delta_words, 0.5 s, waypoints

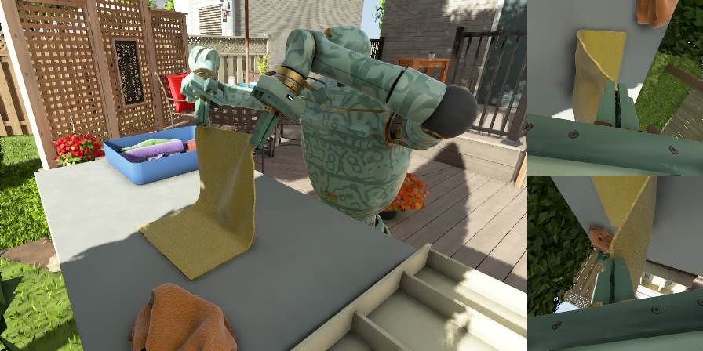R -162 183 789, 4 67 -74, 66 54 53, 3. L -11 182 613, -47 84 -28, -65 -54 -53, 3. Base. Camera 1232, 0 39 92, 100 -1 0

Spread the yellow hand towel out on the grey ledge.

R right 50 down 60 away 30 tipaway 8 cw 1 tipright 5 close 3 L right 50 down 60 away 30 tipaway 5 tipright 7 close 3 B500500500
